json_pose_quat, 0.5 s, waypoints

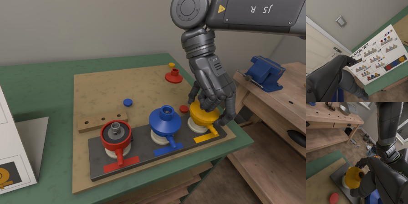R 386 -274 95, 0 -1 -100, -95 -31 0, 67, tips 10 6 124, 25 87 125, 7 88 125, -10 43 56, -22 42 51. L 330 400 333, 0 0 -100, -100 0 0, 96, tips 15 12 123, 21 -106 124, 4 -106 125, -13 -107 122, -28 -104 102. Base. Head -22 30. Camera 204 -34 345, 66 -32 -68, -36 -93 9
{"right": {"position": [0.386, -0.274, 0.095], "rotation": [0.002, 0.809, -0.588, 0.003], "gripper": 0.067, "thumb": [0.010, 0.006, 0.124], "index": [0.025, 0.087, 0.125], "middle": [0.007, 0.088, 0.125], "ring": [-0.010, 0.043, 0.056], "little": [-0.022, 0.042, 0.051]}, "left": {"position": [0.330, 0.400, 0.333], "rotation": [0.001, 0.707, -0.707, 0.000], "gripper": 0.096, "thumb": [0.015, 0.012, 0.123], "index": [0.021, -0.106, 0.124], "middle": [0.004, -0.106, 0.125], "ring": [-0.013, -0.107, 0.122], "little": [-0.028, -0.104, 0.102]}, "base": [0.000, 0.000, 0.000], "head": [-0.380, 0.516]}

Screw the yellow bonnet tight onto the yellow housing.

{"right": {"position": [0.385, -0.273, 0.095], "rotation": [0.003, 0.796, -0.606, 0.003], "gripper": 0.052, "thumb": [0.022, 0.030, 0.123], "index": [0.022, 0.074, 0.124], "middle": [0.006, 0.076, 0.124], "ring": [-0.010, 0.042, 0.056], "little": [-0.021, 0.041, 0.052]}, "left": {"position": [0.329, 0.400, 0.333]}, "head": [-0.377, 0.516]}
